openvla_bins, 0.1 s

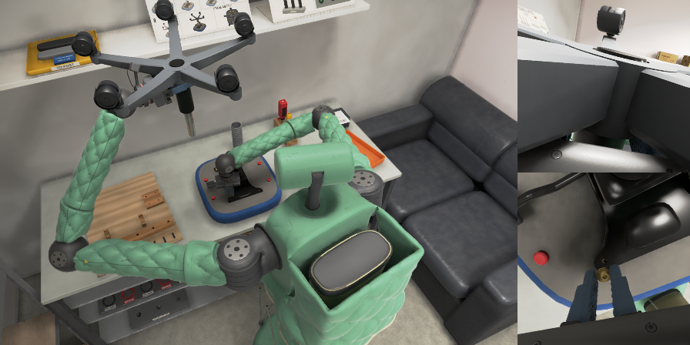R -141 102 1746, 3 67 74, 98 -15 9, 16. L -221 -289 1105, 87 -42 27, 49 64 -59, 49. Base. Camera 2251, -3 -67 -74

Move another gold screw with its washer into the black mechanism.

128 128 128 128 127 128 33 128 128 128 128 128 128 92 128 128 128
